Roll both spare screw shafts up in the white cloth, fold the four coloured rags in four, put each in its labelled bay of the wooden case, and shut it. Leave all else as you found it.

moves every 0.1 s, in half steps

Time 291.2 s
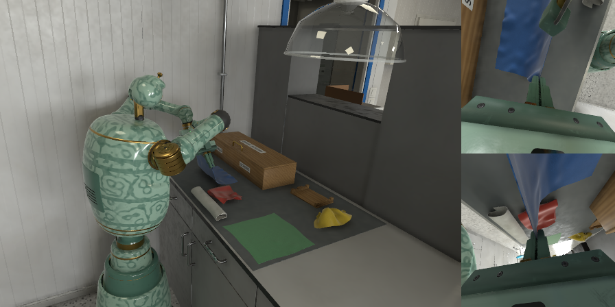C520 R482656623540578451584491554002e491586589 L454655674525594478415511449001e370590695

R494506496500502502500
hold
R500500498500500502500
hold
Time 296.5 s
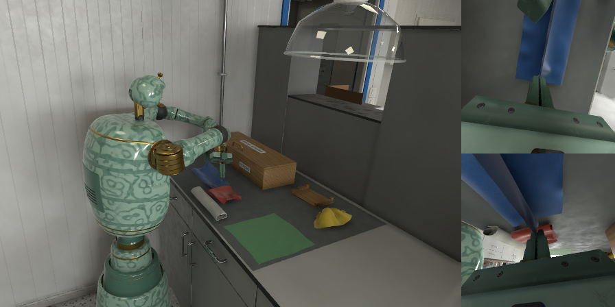C520 R496672630510579439591517537002e490605595 L470672683496593463411480458001e404603687

R512522506 L516524508
R514522508504500502500 L516524508
R514520508504500502500 L514526508
R512518506504500502500 L512522508
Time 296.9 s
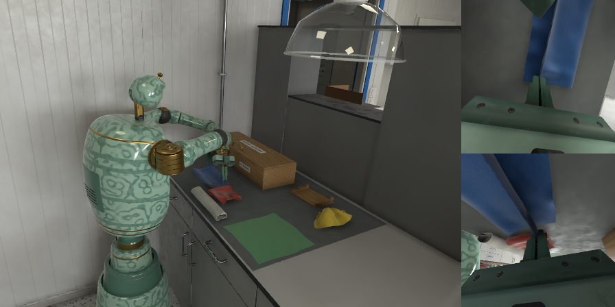C520 R499677632508581441591518537002e489609596 L474678685496593463411480458001e409607685

R508516504504500502500 L510518506
R506512504 L506512504
R504508502502500500500 L504508502
R502504500
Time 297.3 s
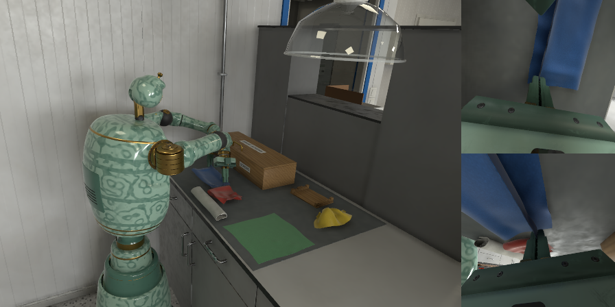C520 R500680633508582443591518538002e488612596 L475681686496593463411480458001e412610683

L500500500
hold
hold
R500496500500500500514 L498498500500500500514
R500494500500500500540 L498496500500498500540
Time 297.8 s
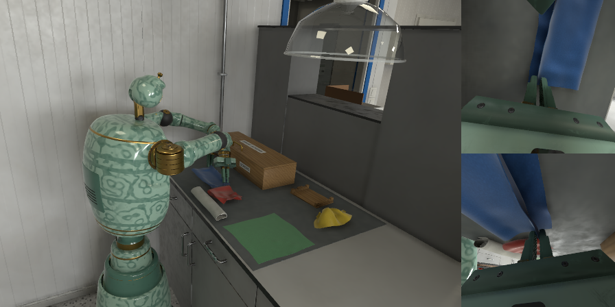C520 R501680633508582443591517538016e488612596 L475681686496593464411480458016e412610683

R500492500502500500529 L502490500500498498530
R500488500502500500509 L504486500500500498509
R502482500504498502500 L504480500502500498500
R502478500508498502500 L502476500502498498503
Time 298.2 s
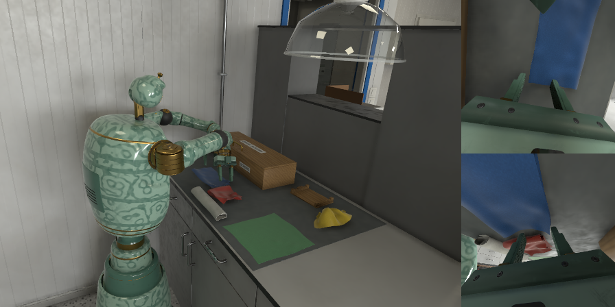C520 R501678633508583444591517538051e490609595 L476679686497593464411481458051e411609683

R500472500512498502500 L502472502502498496500
R500470500512498502500 L502470500
R500472498512498502500 L500472500506500498500
R500472498514498502503e536480468 L500472500510498498500e490466502
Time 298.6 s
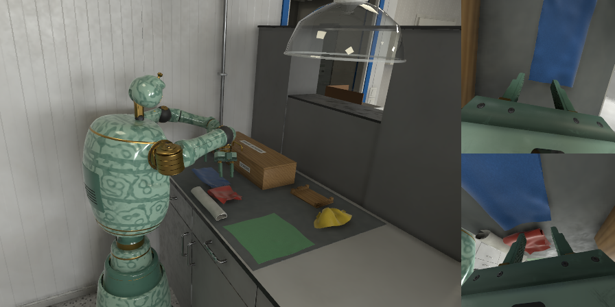C520 R501672633508588452590515542051e496603590 L476673686500594466411484456054e409605685

R498472498516498502500 L498472500514498498500e488464504
R496474496518498504500 L496472498514498500500
R494474496518498504500 L494474496514498500500
R494472496516498502500 L494476496514498500500
